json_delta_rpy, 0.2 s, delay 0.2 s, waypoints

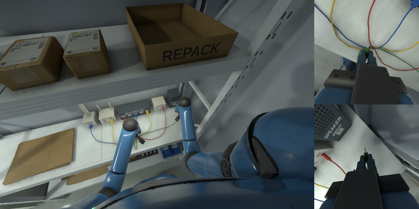R 517 -342 79, 25 -18 -95, -58 -82 0, 11. L 439 43 78, 15 6 -99, 33 -95 -1, 11. Base. Camera 102 -21 828, 59 -18 -79, -29 -96 0

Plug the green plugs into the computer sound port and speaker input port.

{"right": {"position": {"x": 22.0, "y": 3.7, "z": -10.0}, "rotation": {"roll": 0.0, "pitch": 0.0, "yaw": 26.9}, "grip": 0.00}, "left": {"position": {"x": 81.1, "y": -77.0, "z": -10.0}, "rotation": {"roll": -0.2, "pitch": -0.6, "yaw": -18.0}, "grip": 0.00}, "base": {"forward": 0.7, "left": -0.1, "turn_left": 0.0}}
